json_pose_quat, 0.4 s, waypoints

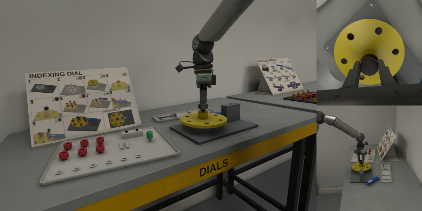R 147 -510 105, 0 0 -100, -58 -81 0, 34. Camera 587 10 260, -42 -88 -22, -89 44 -6
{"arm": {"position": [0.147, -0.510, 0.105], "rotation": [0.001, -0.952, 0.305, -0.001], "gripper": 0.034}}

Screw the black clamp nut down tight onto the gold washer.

{"arm": {"rotation": [0.001, -0.740, 0.673, -0.001], "gripper": 0.000}}
